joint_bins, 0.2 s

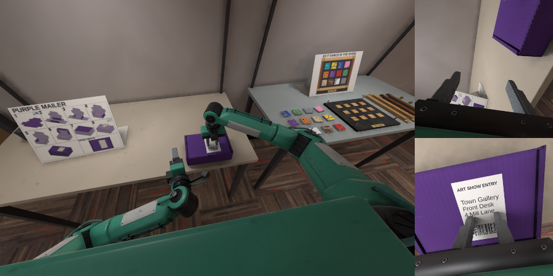R joints 57 29 -68 98 62 -98 61, 571 -115 868, 0 0 -100, -1 -100 0, 35. L joints 23 22 -73 131 -44 -100 -24, 457 63 945, 94 13 -31, -32 -1 -95, 80. Torso joints 663. Base. Camera 130 -13 1450, 64 -11 -76, -17 -99 0

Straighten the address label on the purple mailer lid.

127 130 129 135 129 125 133 81 128 128 128 128 128 128 128 186 128 128 128 128
